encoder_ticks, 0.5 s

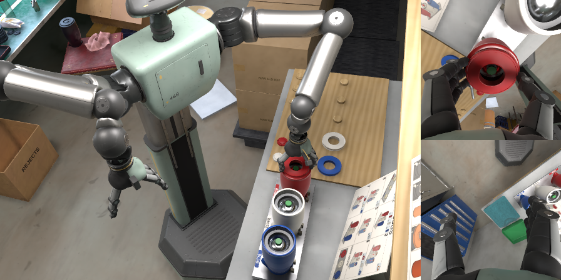R joints -2 135 22 124 -74 46 51, 384 -350 1368, -1 0 -100, 0 100 0, 126, tips 0 -75 145, 23 74 147, 0 74 147, -23 74 147. L joints 99 42 -125 119 -61 -7 -132, 423 218 1012, 0 0 -100, -42 -91 0, 92, tips 0 57 145, 23 -46 146, 0 -52 146, -23 -48 147. Torso joints 920. Base. Camera 1053 -482 2300, -56 32 -76, 62 78 -12
2029,3588,2299,3457,1209,2576,2624,126,0,-75,145,23,74,147,0,74,147,-23,74,147,3180,2527,620,3402,1351,1965,547,92,0,57,145,23,-46,146,0,-52,146,-23,-48,147,920,0,0,2048

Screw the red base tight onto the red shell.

2029,3588,2299,3458,1209,2576,2624,126,0,-75,145,23,74,147,0,74,147,-23,74,147,3182,2533,617,3408,1359,1962,493,90,0,58,145,23,-47,147,0,-52,146,-23,-48,146,920,0,0,2048
